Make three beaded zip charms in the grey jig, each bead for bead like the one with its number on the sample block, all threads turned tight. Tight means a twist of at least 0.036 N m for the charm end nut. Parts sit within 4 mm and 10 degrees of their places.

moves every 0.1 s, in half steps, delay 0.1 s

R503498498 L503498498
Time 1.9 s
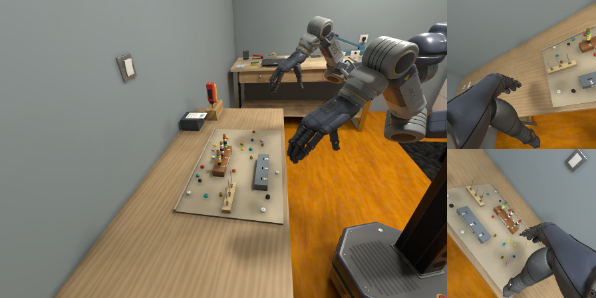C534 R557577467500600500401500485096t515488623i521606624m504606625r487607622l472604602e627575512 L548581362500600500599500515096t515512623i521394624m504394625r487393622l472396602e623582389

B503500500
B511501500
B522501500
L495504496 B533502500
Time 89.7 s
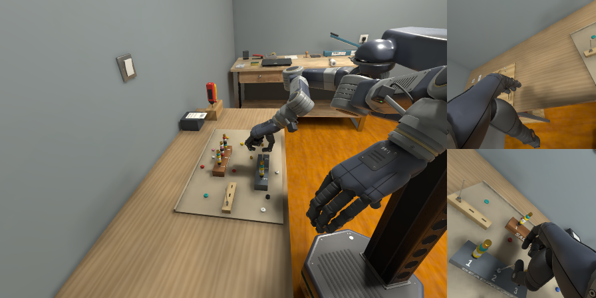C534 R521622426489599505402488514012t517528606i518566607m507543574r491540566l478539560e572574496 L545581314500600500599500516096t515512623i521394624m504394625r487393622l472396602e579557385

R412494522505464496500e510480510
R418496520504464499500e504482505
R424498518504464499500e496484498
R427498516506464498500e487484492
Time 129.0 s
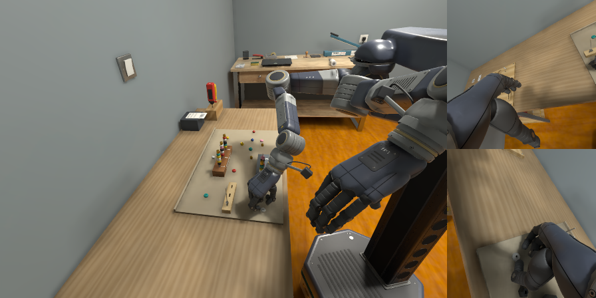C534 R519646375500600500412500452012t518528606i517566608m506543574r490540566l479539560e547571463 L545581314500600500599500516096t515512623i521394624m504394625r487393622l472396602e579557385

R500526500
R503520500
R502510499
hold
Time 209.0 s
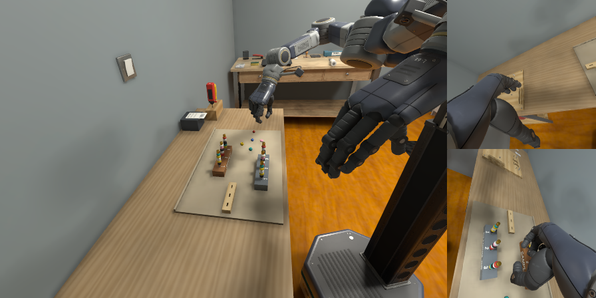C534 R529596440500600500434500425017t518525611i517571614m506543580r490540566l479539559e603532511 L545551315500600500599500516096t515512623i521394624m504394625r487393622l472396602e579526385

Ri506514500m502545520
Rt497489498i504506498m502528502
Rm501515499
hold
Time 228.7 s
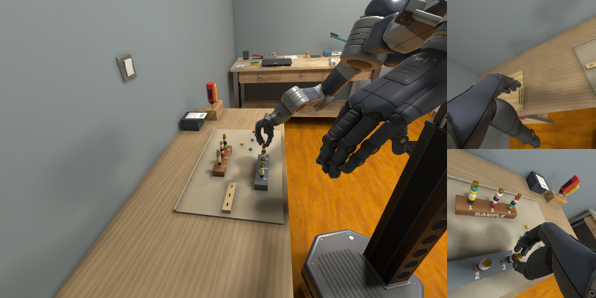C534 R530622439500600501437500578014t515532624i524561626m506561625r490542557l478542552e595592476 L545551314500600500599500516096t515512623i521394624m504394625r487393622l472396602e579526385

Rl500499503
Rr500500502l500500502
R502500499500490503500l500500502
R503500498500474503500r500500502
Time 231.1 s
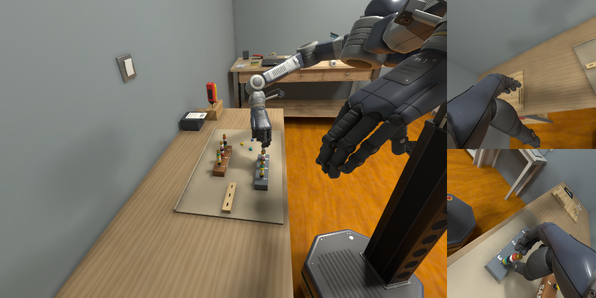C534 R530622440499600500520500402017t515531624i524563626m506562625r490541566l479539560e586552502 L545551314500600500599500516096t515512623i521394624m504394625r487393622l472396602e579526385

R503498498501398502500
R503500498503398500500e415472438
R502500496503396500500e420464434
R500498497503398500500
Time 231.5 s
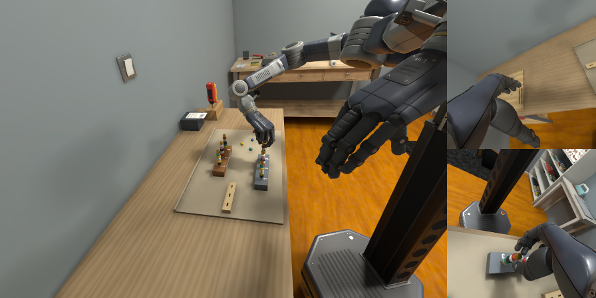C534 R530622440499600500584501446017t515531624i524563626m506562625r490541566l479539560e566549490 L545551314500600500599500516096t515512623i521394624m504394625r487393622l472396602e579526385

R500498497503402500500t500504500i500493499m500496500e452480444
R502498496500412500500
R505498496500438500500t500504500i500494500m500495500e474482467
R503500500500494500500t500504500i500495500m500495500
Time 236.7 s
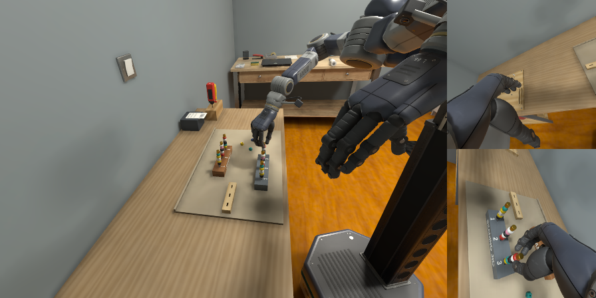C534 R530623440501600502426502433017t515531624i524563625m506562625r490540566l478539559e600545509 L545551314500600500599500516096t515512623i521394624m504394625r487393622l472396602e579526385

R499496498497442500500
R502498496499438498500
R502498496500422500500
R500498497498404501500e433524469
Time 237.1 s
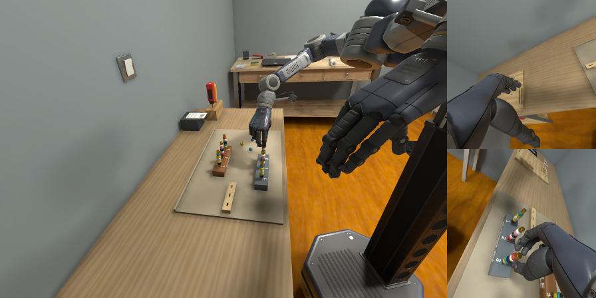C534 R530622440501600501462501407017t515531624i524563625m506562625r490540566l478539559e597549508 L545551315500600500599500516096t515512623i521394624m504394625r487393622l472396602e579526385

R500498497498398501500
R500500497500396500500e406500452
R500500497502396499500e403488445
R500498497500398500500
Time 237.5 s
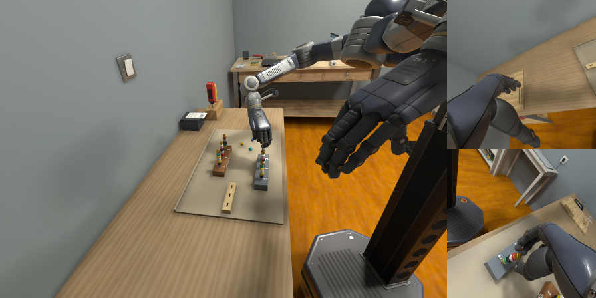C534 R529622440500600500526500403017t515531624i524563625m506562625r490540566l478539559e580552499 L545551314500600500599500516096t515512623i521394624m504394625r487393622l472396602e579526385

R502498496500398500500e416482435
R503498498500396500500
R503498498500396500500e436478435
R503500498502400499500t500504500i500496500m500497500
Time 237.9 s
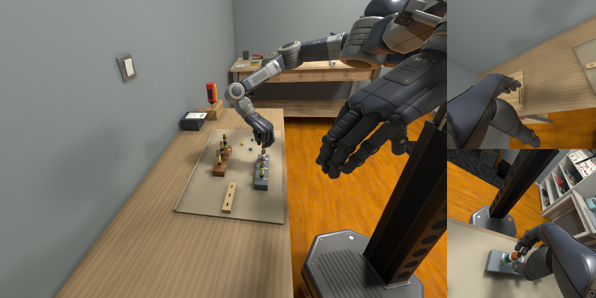C534 R529622439500600500592500460017t515531624i524563625m506562625r490540566l478539559e563549486 L545551314500600500599500516096t515512623i521394624m504394625r487393622l472396602e579526385

R502498496500410500500t500505500m500496500e459478451
R502498496500430500500t500505500i500495500
R503498500500482500500t500505500i500495500m500496500
R503500500500538500500t500503500i500497500m500496500
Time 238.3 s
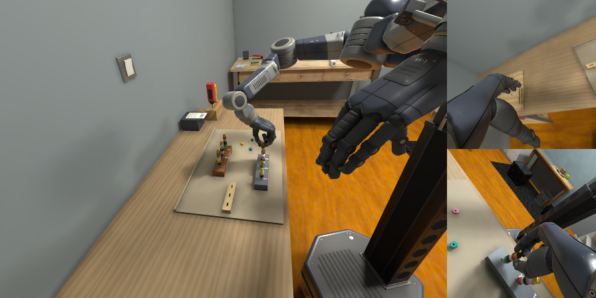C534 R529622439501600501597499526009t515535624i524559625m506559625r490540566l478539559e554544476 L545551314500600500599500516096t515512623i521394624m504394625r487393622l472396602e579526385

R501500502501578502500t500499500i499500500m500496501e525518531
R501500502501600502500m500496500
R504498502500608500500m500495500e551520557
R506498501500608500500t501507498i500496499m500500499
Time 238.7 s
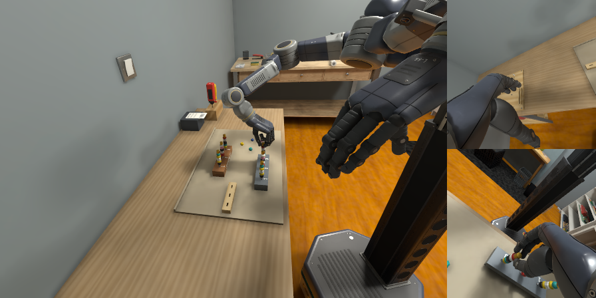C534 R529622439500600501597500476007t514534625i524559626m506554626r490540566l478539559e560548483 L545551314500600500599500516096t515512623i521394624m504394625r487393622l472396602e579526385

R503498500501608502500t501511497i500494498m500499498r500500498l501500498e577516565
R504498499501608502500t502514496i499492498m500498498r500500497
R504496499501608502500l501501497e594512558
R504496499500608503500t503510497i498492497r500500497
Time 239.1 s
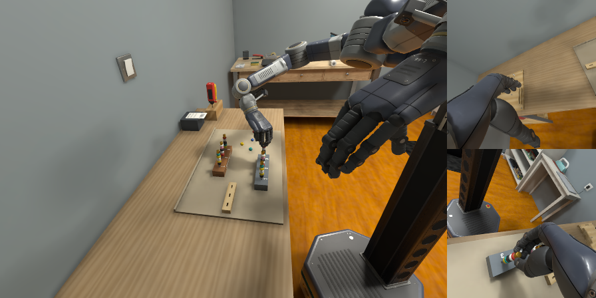C534 R529623440501600501548501412002t513538624i524558626m506552624r490540564l479539558e576551497 L545551315500600500599500516096t515512623i521394624m504394625r487393622l472396602e579526385

R504498499501604502500i498490496r500500497l500500498e588498540
R503500498500600500500t504509497l500500498e570480531
R503498498500584500500r500500497l500500498e539456523
R503498498501568502500
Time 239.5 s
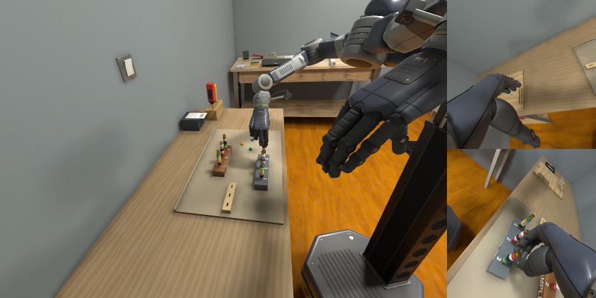C534 R529622440501600501470502405000t513539624i525558626m506551624r490540561l479540555e595550507 L545551315500600500599500516096t515512623i521394624m504394625r487393622l472396602e579526385

R503498498501560502500r500501497l500501498
R505498496498556501500e518500504
R505498496500558500500e536554499
R503498498500560500500t505510497i497491497r499501498l500501498
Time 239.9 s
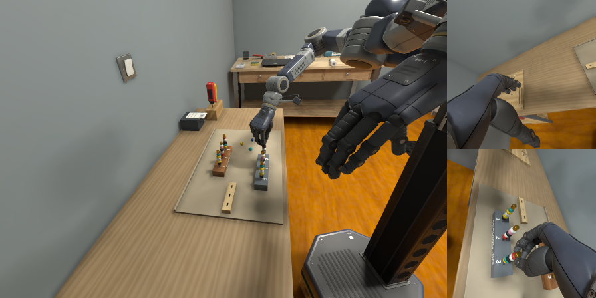C534 R530622440501600501430501429000t513539624i525558626m506551624r491541558l479541553e599543509 L545551314500600500599500516096t515512623i521394624m504394625r487393622l472396602e579526385

R502498499501562502500
R500500497503570500500
R500500497503590500500
R499498498501606502500
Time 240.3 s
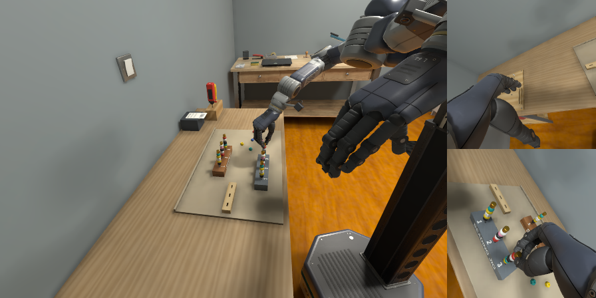C534 R530622439501600501405501470001t514539624i524558626m506550623r490542556l478542551e607563505 L545551315500600500599500516096t515512623i521394624m504394625r487393622l472396602e579526385

R499498498501610502500e460610408
R500498497503606500500
R503500498503596500500
R505500496502576499500t503505498i499494498r500501500e450542425
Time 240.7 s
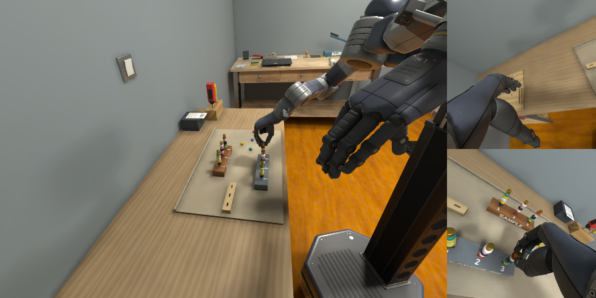C534 R529622439500600500412500548001t514539624i524558626m506550623r490542556l478542551e602587486 L545551314500600500599500516096t515512623i521394624m504394625r487393622l472396602e579526385

R506500498503544498500t500501500i500499500r500500499
R504500499503518498500t500499500i500502500m500502500r500499500
R504500499502506499500t500498500i500503500m500503500r500499500
Rt500497500i500504500m500505501
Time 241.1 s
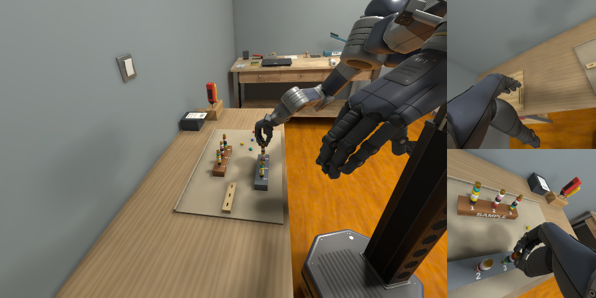C534 R530622439500600501436499577003t513537624i524559626m506551623r490542556l478542551e595593475 L545551314500600500599500516096t515512623i521394624m504394625r487393622l472396602e579526385

Rt501494500i499505500m500508501r500500502l500499501
Ri500502499m500508501r500499506l500499504
Rt501497500i500500499m500506501r500500505l501498504
R502500499500498500500m500504501r500500503l500500504
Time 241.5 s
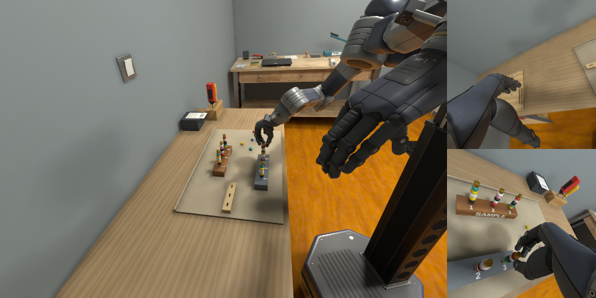C534 R530622439500600501437499578014t514532624i524564626m506559624r490541558l478541552e595593475 L545551314500600500599500516096t515512623i521394624m504394625r487393622l472396602e579526385

R502500499497486500500i500499500r500500502l500500502
R500498500497470500500r500500502l500500502
R501496502500440500500r500500502e535470559
R503498500500412500500r500500502l500500502
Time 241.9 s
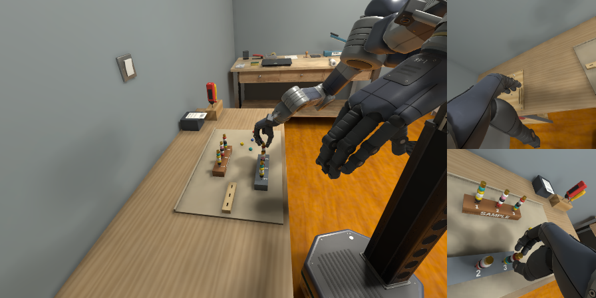C534 R530622439501600500428501570016t515531624i524563625m506562625r490540562l478540556e598592478 L545551314500600500599500516096t515512623i521394624m504394625r487393622l472396602e579526385

R504498502498400501500r500500502e555424593
R504498502497398500500r500500502
R504500499499398498500r500500502l501500501e523388582
R503500498497400500500
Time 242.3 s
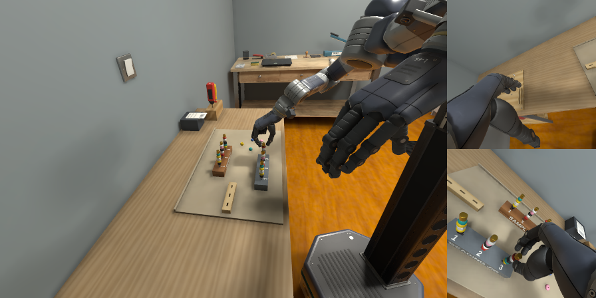C534 R530622439501600501400501505016t515531624i524563625m506562625r490541565l478540558e608577497 L545551315500600500599500516096t515512623i521394624m504394625r487393622l472396602e579526385

R502496499497416502500
R498494501497432502500l500499501
R499496498498440501500
R497498500498444501500
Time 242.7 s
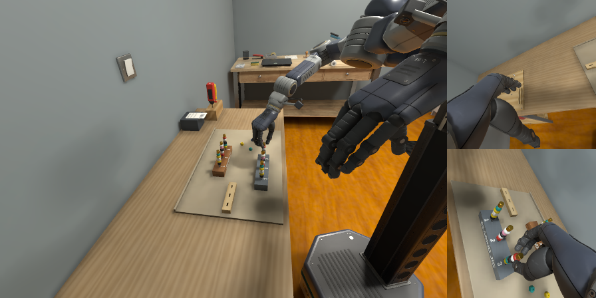C534 R530623440501600500417501444016t515531624i524563625m506562625r490540566l479540559e604551509 L545551314500600500599500516096t515512623i521394624m504394625r487393622l472396602e579526385

R498498501500444500500e478492496
R500496500500442500500
R502496496498440501500
R500498497498426501500
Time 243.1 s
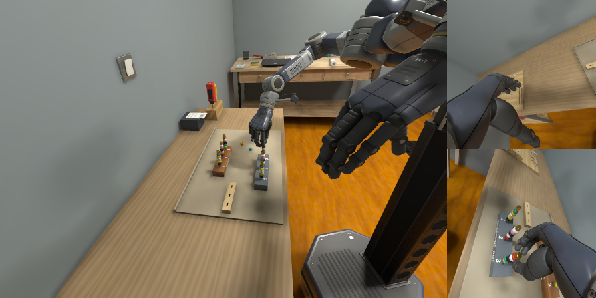C534 R529622440501600501448502414016t515531624i524563625m506562625r490540566l478539560e598546508 L545551314500600500599500516096t515512623i521394624m504394625r487393622l472396602e579526385

R500500497498408501500
R500498497497400500500e417512464
R500498497500398500500
R500498497501396502500e405490448
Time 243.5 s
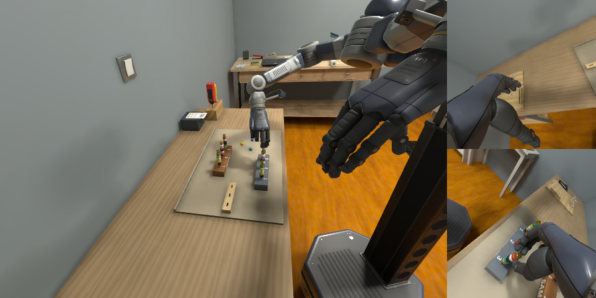C534 R529623440501600500501500400016t515531624i524563625m506562625r490540566l478539560e587553503 L545551315500600500599500516096t515512623i521394624m504394625r487393622l472396602e579526385

R502498496500396500500
R503498498500398500500e414482436
R503500498500398500500
R502500499500398500500e433480435
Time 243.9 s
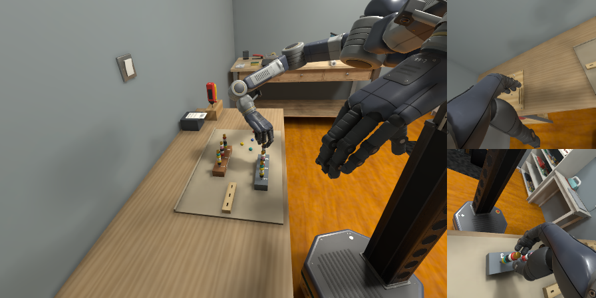C534 R529622439501600500572499430016t515531624i524563625m506562625r490540566l478539560e567550490 L545551314500600500599500516096t515512623i521394624m504394625r487393622l472396602e579526385

R502498496500398500500t500501500i500499500m500499500
R502498496500406500500t500504500i500495500m500495500e458478449
R503500498500418500500
R502498499500464500500t500504500i500495500m500495500
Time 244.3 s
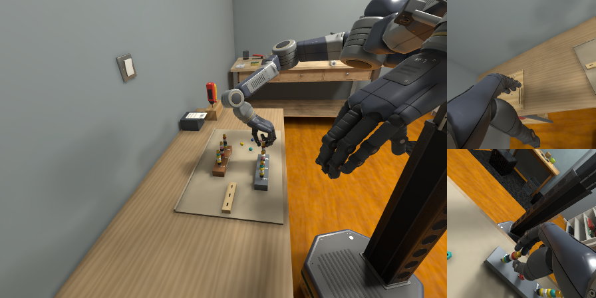C534 R529622439501600500600499509014t515532624i524561625m506561625r490540566l478539560e556545478 L545551314500600500599500516096t515512623i521394624m504394625r487393622l472396602e579526385

R502498499500522500500t500504500m500495500
R503500500501568502500t500504500i499500500m500495500e523514528
R502500503501596502500t501499500m500495500
R501498502500606500500t501502499i499497499m500500499e550520555
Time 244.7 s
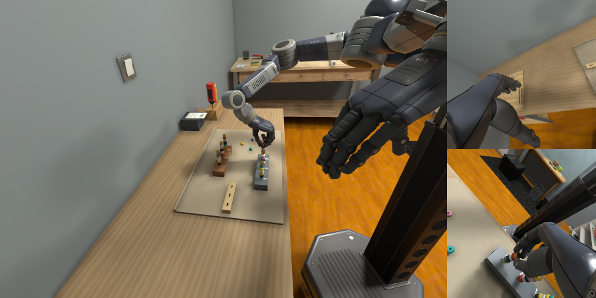C534 R529622439501600500600499502006t514536625i524559626m506554625r490540566l478539560e556546479 L545551314500600500599500516096t515512623i521394624m504394625r487393622l472396602e579526385

R503498500500608500500t502506498i499493498m500499498r500500498l501500499
R504498499501608502500t501511497i499492498m500497498r500500497l501500497e575518566
R504498499500608500500t502512497
R506496501500608500500m500497499r500500497l501500497e592514559
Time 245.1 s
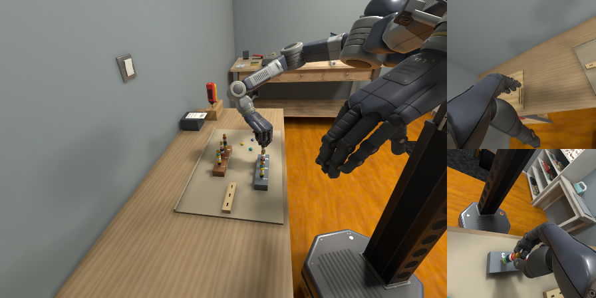C534 R529623440500600500569500428004t514537624i524558626m506553624r490540565l479539558e570551493 L545551315500600500599500516096t515512623i521394624m504394625r487393622l472396602e579526385

R504498499500608500500i498491497r500500497l501500497
R504498499502606499500m500498499e591498543
R504498499503602500500r500500497l500500498
R503498498501590502500i498490497l500500498e557470528
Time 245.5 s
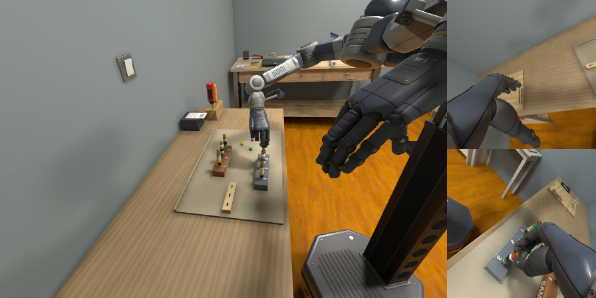C534 R529623440501600500494500400001t514538624i524558626m506551624r490540561l479539555e590552504 L545551315500600500599500516096t515512623i521394624m504394625r487393622l472396602e579526385

R504498495500576500500
R503498498500566500500r500501497l500501498e515466511
R505498496500562500500e525506504
R505498496500562500500e540552498
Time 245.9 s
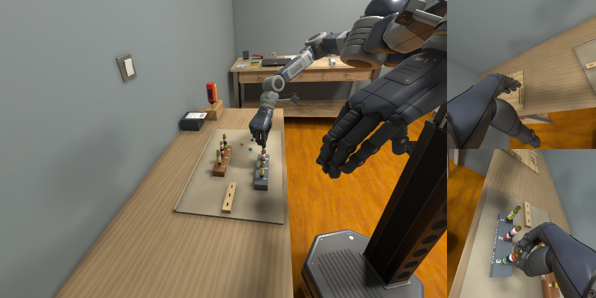C534 R529622440501600501438501421001t514538624i524558626m506551624r490540559l479539553e599545509 L545551314500600500599500516096t515512623i521394624m504394625r487393622l472396602e579526385

R503498498501564502500
R502498499501566502500r499501499l500501499
R499498498503576500500
R499498498502594499500
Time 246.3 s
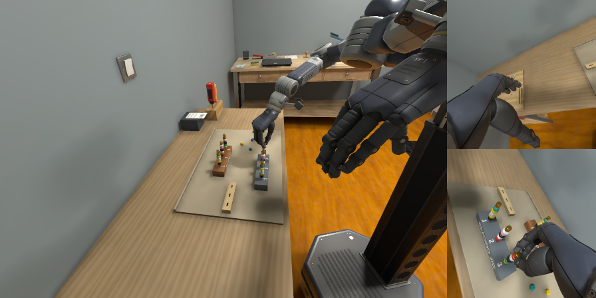C534 R530622439501600500409501459001t513538624i524558626m506551624r490541557l479540551e608560506 L545551315500600500599500516096t515512623i521394624m504394625r487393622l472396602e579526385

R499498498503608500500t503510497m500499500r500502499l500501500
R500498497503610500500
R500498497503604500500
R503500498503594498500
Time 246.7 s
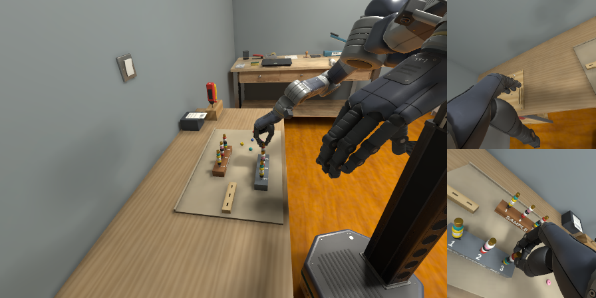C534 R530622439501600499403501524001t513538624i524558626m506551624r490543556l478542551e606585489 L545551314500600500599500516096t515512623i521394624m504394625r487393622l472396602e579526385

R506502498503570498500t502505499i499496499m500499500
R506502498502538499500t500499500i500501500m500501500
R504502499502516499500t500498500i500502500m500502500
Rt500497500i500503500m500504500
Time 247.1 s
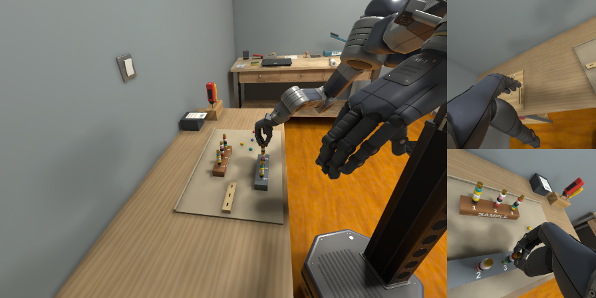C534 R530622439500600499435501576002t513537624i524559627m506550624r490543556l478542551e598595474 L545551314500600500599500516096t515512623i521394624m504394625r487393622l472396602e579526385

R502500499t500497500i500504500m500505500
Rt501495500i499505499m500509501r500499502l500499502
Ri500502499m500508501r500498505
Ri500500499r500499504l501498506
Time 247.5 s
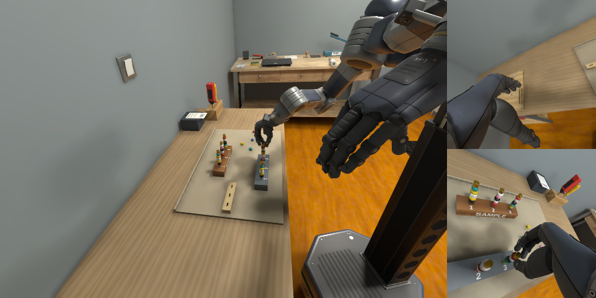C534 R530622439501600500437500578011t513533624i524563626m506556624r490543556l478542551e597595473 L545551314500600500599500516096t515512623i521394624m504394625r487393622l472396602e579526385

Rt501499500m500503501r500498506l501499503
Rr500500504
Rl501499503
R503498500500492500500m500501500r500500502
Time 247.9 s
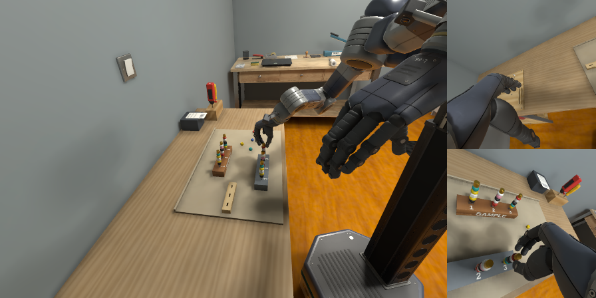C534 R530622439501600500437500578017t514531624i524563625m506562625r490541563l478540556e597595473 L545551314500600500599500516096t515512623i521394624m504394625r487393622l472396602e579526385

R503498500500478500500t500499500r500500502
R503498500500456500500l500500502
R501498502500426500500r500499501e548462569
R504498502498406501500r500499501
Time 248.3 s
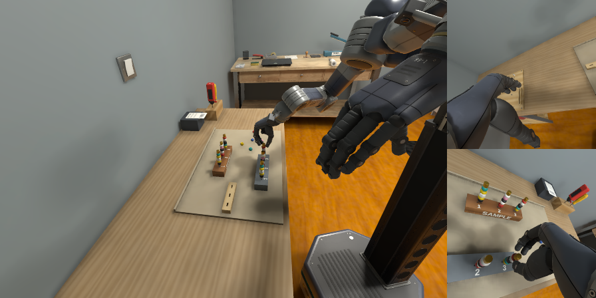C534 R530622439501600500424501565018t515530624i524563625m506563625r490541565l479539559e600593477 L545551314500600500599500516096t515512623i521394624m504394625r487393622l472396602e579526385

R504498502497398500500
R503500500497398500500e531404591
R502500499497400500500
R502498499497406500500
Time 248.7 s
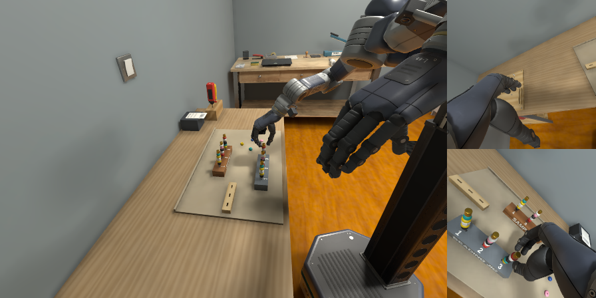C534 R530623440502600501400502496018t514530624i524563625m506563625r490540566l479539560e610577497 L545551315500600500599500516096t515512623i521394624m504394625r487393622l472396602e579526385

R499496498497420502500
R497496500497430502500
R497496500498434501500
R497496500498436501500
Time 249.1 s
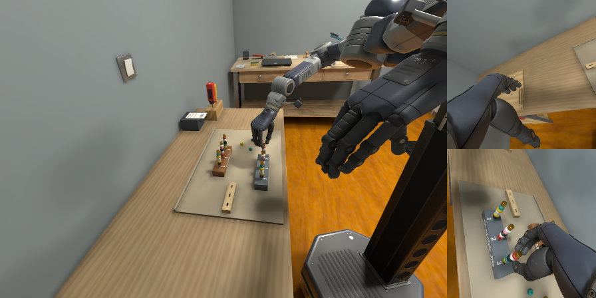C534 R530623440502600500422502437018t514530624i524563625m506563625r490540566l479539560e605553508 L545551314500600500599500516096t515512623i521394624m504394625r487393622l472396602e579526385

R498496497498434501500e475518489
R499496496498430501500e475548479
R502498496498416501500
R502500496500402500500
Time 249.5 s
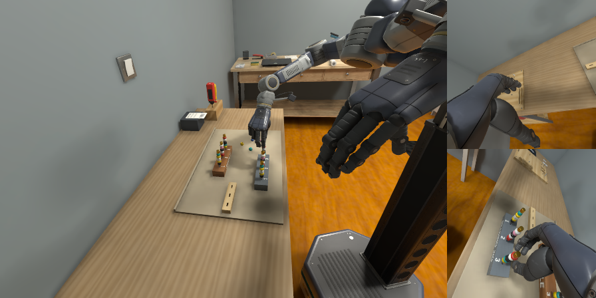C534 R529622440501600501462501408018t514530624i524563625m506563625r490540566l479539560e599554506 L545551314500600500599500516096t515512623i521394624m504394625r487393622l472396602e579526385

R499498496500398500500
R499498496497398500500e401488456
R502498496498396501500
R503498498500396500500e406472442
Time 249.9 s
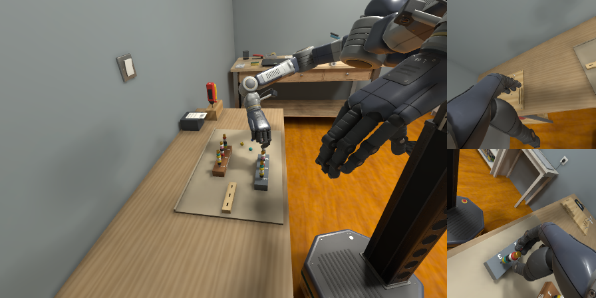C534 R528623440501600500536499407018t514530624i524563625m506563625r490540566l479539560e581556498 L545551314500600500599500516096t515512623i521394624m504394625r487393622l472396602e579526385

R503498498500398500500e413466437
R502498496500398500500
R503500498500398500500e437476437
R503500498498402501500t501505500i500495500m500495500
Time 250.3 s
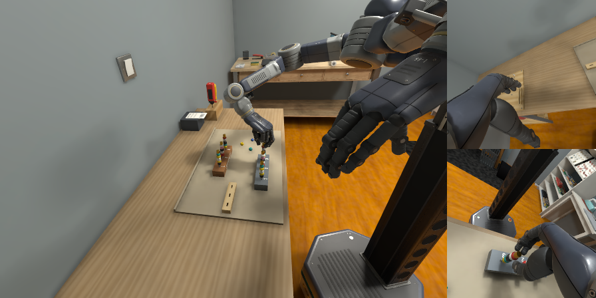C534 R528622439501600500592499460018t514530624i524563625m506563625r490540566l479539560e563550485 L545551314500600500599500516096t515512623i521394624m504394625r487393622l472396602e579526385

R503498498498412501500
R505498496500434500500t500505500i500495500m500495500e475482469
R503500498501488502500t500504500i500495500m500495500
R502498499501542502500t500504500i500494500m500495500
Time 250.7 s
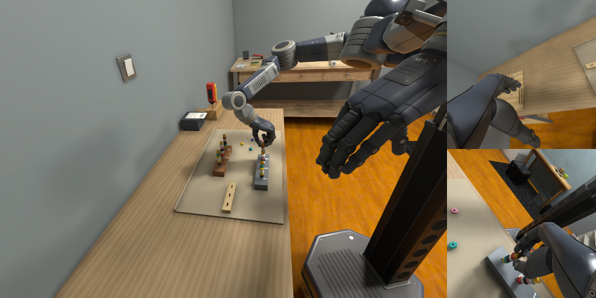C534 R529622439502600500597499524009t515534624i524559626m506558625r490540566l479539560e555546476 L545551314500600500599500516096t515512623i521394624m504394625r487393622l472396602e579526385

R501500502500580500500t500499500i499500500m500495500e529522533
R500500503500600500500t501502499i499497499m500499499
R501500502502606499500t502507498i499496499m500499499r500500499l500500499e554524554
R503498500502608499500t502512497i499493498m500497498r500500497l500500497e563516560
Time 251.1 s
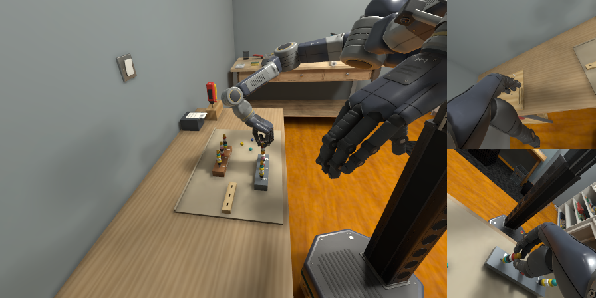C534 R528623439501600500596499473006t514535625i524557626m506554626r490540566l479539560e561550483 L545551314500600500599500516096t515512623i521394624m504394625r487393622l472396602e579526385

R503498500501608502500t502513496i498493497m500495497l501500497
R503498500501608502500t501511496i498493497r500500497e589520561
R504498502500608500500r500500497l501501497
R506496501500606500500e596510547
